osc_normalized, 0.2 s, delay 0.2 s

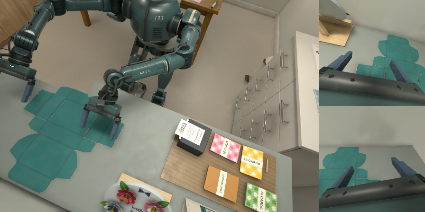R 751 -303 159, 85 0 -52, 11 -98 18, 110. L 742 65 132, 76 -1 -65, 0 -100 1, 110. Base. Camera 873 302 741, -47 -9 -88, -37 93 10

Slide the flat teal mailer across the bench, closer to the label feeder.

[-0.024, 0.019, -0.065, 0.085, 0.084, -0.060, -1.00, 0.000, 0.000, 0.000, 0.000, 0.000, 0.000, -1.00, 0.000, 0.000, 0.000]
